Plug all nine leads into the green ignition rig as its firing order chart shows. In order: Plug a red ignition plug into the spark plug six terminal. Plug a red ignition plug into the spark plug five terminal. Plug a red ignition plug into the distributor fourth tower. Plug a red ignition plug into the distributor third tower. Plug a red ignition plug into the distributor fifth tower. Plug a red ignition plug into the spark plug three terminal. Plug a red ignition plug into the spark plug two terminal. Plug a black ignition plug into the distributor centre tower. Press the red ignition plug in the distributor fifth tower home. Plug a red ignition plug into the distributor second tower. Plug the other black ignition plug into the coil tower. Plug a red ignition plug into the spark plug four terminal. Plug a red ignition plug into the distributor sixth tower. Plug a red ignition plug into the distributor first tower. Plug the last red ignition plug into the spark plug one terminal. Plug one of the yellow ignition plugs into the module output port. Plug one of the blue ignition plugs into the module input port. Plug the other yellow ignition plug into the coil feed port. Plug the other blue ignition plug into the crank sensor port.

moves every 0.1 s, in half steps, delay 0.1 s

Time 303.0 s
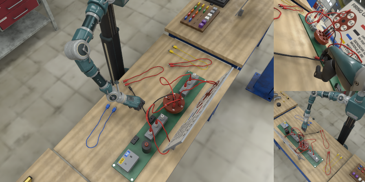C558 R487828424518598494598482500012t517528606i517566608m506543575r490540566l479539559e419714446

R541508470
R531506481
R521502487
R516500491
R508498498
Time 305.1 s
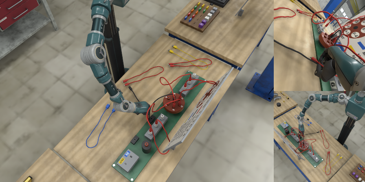C558 R494829418513599497590489541005t517532606i518561608m506543574r490540566l478539559e437717443

R496496506498478502500
R498496506496478502500
R498496506496480502500l501500500
R498496506496480502500
R496496508496478500500l501500501
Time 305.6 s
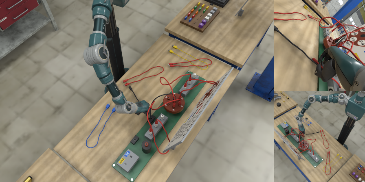C558 R493829419512599497581492559005t518532607i518561608m506543574r490540566l479539559e440718442

R496494510494474500500
R494492510492468500500
R495492512492466498500
R495492514492468498500
R495492516492470496500
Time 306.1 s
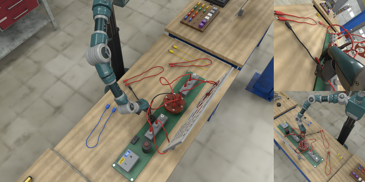C558 R492828420513599495564495577005t518532607i518561608m506543574r490540566l479539560e442717442

R495492516492474496500l500499500
R495490518494476494500
R495490518494478494500
R495490520494480492500
R495490524494484492500l500501500
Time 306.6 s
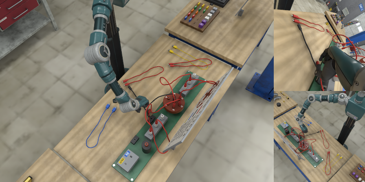C558 R492826424519598492543499590005t518532607i518561608m506543574r490540566l479538560e440714442

R495488524494488492500
R497486526496490490500
R497486528496492490500
R497486530496494490500
R498484532495498488500
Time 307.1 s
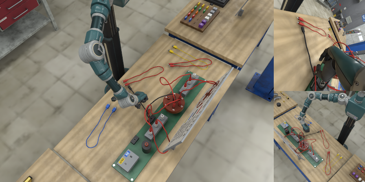C558 R491823431529595489532501595005t518532607i518561608m506543574r490540566l479539560e433710442

R498484534495502486500
R498484536495504480500
R498482536495508476500
R502482536493510472500
R506482534490512468500
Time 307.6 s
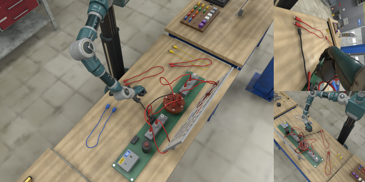C558 R491818439545588483536500593005t518532607i518561608m506543574r490540566l479539560e421707444

R508482532488514467500
R511482527488516467500
R517484521486514467500
R523486515484514467500
R529486511486514467500
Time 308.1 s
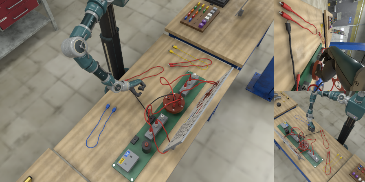C558 R495814445564571469546497589005t518532607i518561608m506543574r490540566l479539560e414707447

R534488502487512469500
R542490492489508473500
R551492484491504476500
R559494475493498476500
R565496467495492476500
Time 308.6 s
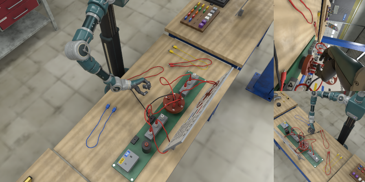C558 R507810443577547456553492584005t518532607i518561608m506543574r490540566l479539560e420717447

R566498459499486480500
R566500453503482484500e572542495
R564502449506480490500
R562502449504478494500
R550502456504476498500
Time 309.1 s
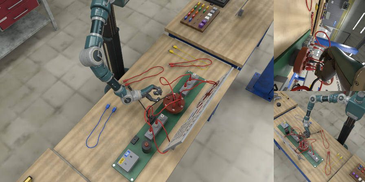C558 R524810432588535468539483590005t518532607i518561608m506543574r490540566l479539560e434726446

R540502462502478500500
R529502469500482500500
R521500479500486500500
R513498487500490502500
R510496494500494500500
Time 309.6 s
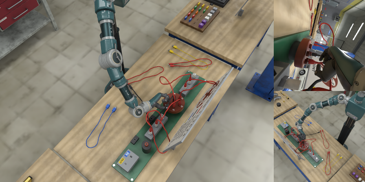C558 R534811422593534487521480596005t518532607i518561608m506543574r490540566l479539560e455737450

R504496498
R502498502500498500500
hold
hold
hold
